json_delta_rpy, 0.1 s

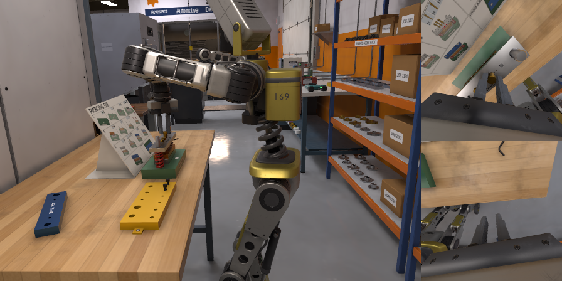R 336 -385 1083, 0 0 -100, 34 -94 0, 18. L 397 -11 1003, 1 0 -100, -74 -67 -1, 19. Base. Camera -141 1141 1283, 28 -93 -25, -96 -28 -4

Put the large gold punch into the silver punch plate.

{"left": {"position": {"x": -0.1, "y": 0.0, "z": -5.0}, "grip": 0.00}}
